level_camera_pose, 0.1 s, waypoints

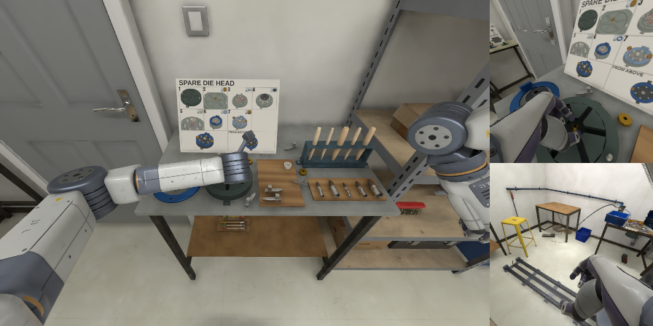R 450 327 178, 49 87 7, 19 -2 -98, 27, tips 15 17 124, 15 76 125, 6 44 74, -10 40 66, -21 39 60. L -60 481 463, 24 88 41, 87 -1 -49, 9, tips 15 -30 125, 15 -64 125, 6 -43 74, -10 -41 65, -21 -39 59. Base. Head 0 43. Camera 1381, 0 68 73, 100 0 0
R612582295549587507519498402027t500500500i500500500m500500500r500500500l500500500 L485620366524588541587499451009t500500500i500500500m500500500r500500500l500500500 B500500500 E500500

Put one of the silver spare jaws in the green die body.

R612582295550586508519498402028 L487618365527590535589491455028t500518500i500483500 B500499500 E499500
